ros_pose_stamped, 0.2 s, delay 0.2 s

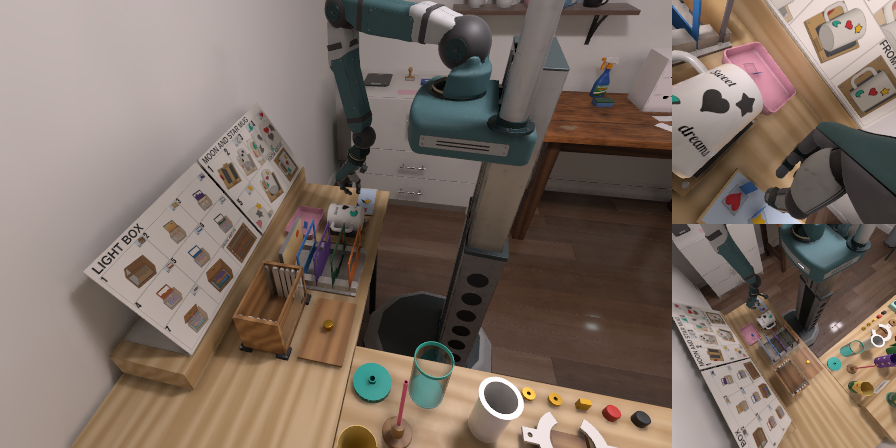R 360 -94 84, -31 -16 -94, 95 5 -32, 7, tips 15 31 124, 15 62 125, 6 43 74. Base. Camera 39 922 849, 28 -71 -65, -94 -33 -5
pose: {position: {x: 0.3604, y: -0.0936, z: 0.0838}, orientation: {x: -0.670, y: -0.721, z: 0.166, w: 0.058}}
gripper: {position: 0.0066}
thumb: {thumb_x: 0.0148, thumb_y: 0.0311, thumb_z: 0.1241}
index: {index_x: 0.0155, index_y: 0.0621, index_z: 0.1251}
middle: {middle_x: 0.0065, middle_y: 0.0434, middle_z: 0.0744}
base: {forward: 0.0000, left: 0.0000, turn_left: 0.000}

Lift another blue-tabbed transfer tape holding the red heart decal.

pose: {position: {x: 0.3549, y: -0.0959, z: 0.0655}, orientation: {x: -0.799, y: -0.577, z: 0.102, w: 0.131}}
gripper: {position: 0.0069}
thumb: {thumb_x: 0.0148, thumb_y: 0.0314, thumb_z: 0.1242}
index: {index_x: 0.0152, index_y: 0.0623, index_z: 0.1252}
middle: {middle_x: 0.0064, middle_y: 0.0433, middle_z: 0.0744}
